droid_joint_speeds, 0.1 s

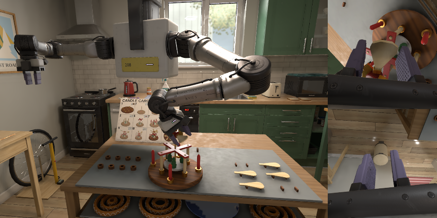R joints 80 91 -78 130 91 -91 10, 340 -430 1287, 1 0 -100, -48 87 0, 28. L joints 61 52 -101 129 69 -103 -53, 270 272 1078, -31 40 -86, 61 -61 -50, 52. Torso joints 590. Base. Camera 948 469 1360, -90 -36 -23, -37 93 -1

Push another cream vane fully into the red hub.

[0.00, 0.00, 0.00, 0.00, 0.00, 0.00, 0.00, 0.70, 0.06, -0.06, 0.06, 0.04, 0.12, -0.08, 0.07, 0.45, 0.001, 0.000, 0.000, 0.00]
